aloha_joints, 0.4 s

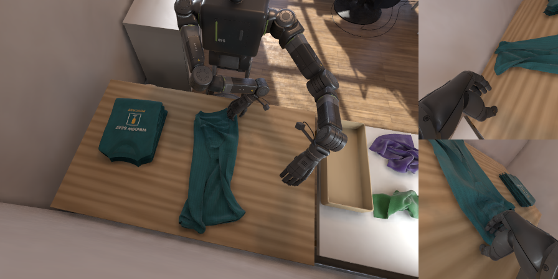R joints 71 -20 -109 83 59 -115 161, 311 104 17, 4 -6 -100, 58 -81 7, 34, tips 15 22 124, 21 71 125, 4 71 125, -13 72 122, -28 74 110. L joints 75 40 -47 55 78 -76 -29, 639 343 222, 0 0 -100, -82 57 0, 40, tips 15 -19 125, 21 -74 125, 4 -74 125, -13 -75 121, -28 -76 110. Torso joints 314. Base. Camera 927 88 1070, -39 -9 -92, -21 98 -1
[1.317, 0.704, -0.825, 0.964, 1.366, -1.319, -0.504, 0.42, 0.015, -0.019, 0.125, 0.021, -0.074, 0.125, 0.004, -0.074, 0.125, -0.013, -0.075, 0.121, -0.028, -0.076, 0.110, 1.245, -0.343, -1.906, 1.441, 1.033, -2.010, 2.801, 0.36, 0.015, 0.022, 0.124, 0.021, 0.071, 0.125, 0.004, 0.071, 0.125, -0.013, 0.072, 0.122, -0.028, 0.074, 0.110, 0.314, 0.000, 0.000, 0.000]

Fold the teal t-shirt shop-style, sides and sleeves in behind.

[1.318, 0.704, -0.825, 0.964, 1.366, -1.319, -0.505, 0.42, 0.015, -0.019, 0.125, 0.021, -0.074, 0.125, 0.004, -0.074, 0.125, -0.013, -0.075, 0.121, -0.028, -0.076, 0.110, 1.245, -0.339, -1.908, 1.444, 1.033, -2.007, 2.802, 0.26, 0.015, 0.026, 0.124, 0.021, 0.067, 0.125, 0.004, 0.066, 0.125, -0.013, 0.067, 0.122, -0.028, 0.069, 0.110, 0.313, 0.000, 0.000, 0.000]
